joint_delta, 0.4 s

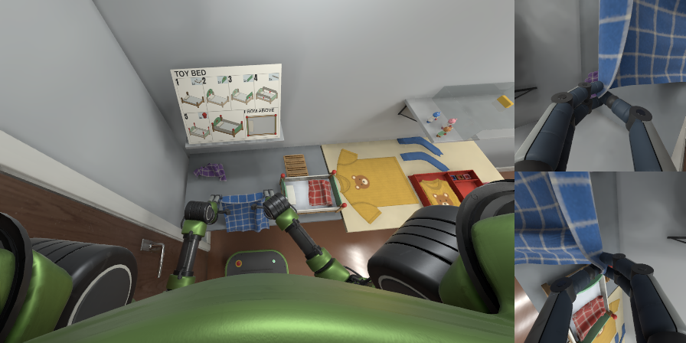R joints -33 -20 112 -2 -84 33, 411 -70 229, 74 4 -67, 67 -3 74, 0, tips 0 -3 146, 12 8 147, -12 9 148. L joints -9 -27 117 3 -82 2, 403 163 229, 73 -13 -67, -67 5 -74, 0, tips 0 4 145, 12 -4 147, -12 -1 146. Torso joints 837. Base. Camera 96 -4 1064, 47 -3 -88, -6 -100 0

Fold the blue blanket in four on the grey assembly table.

R509511445501544492500t500517490i500486494m500484493 L481515445487540537500t500484491i500515493m500512494 B500500500
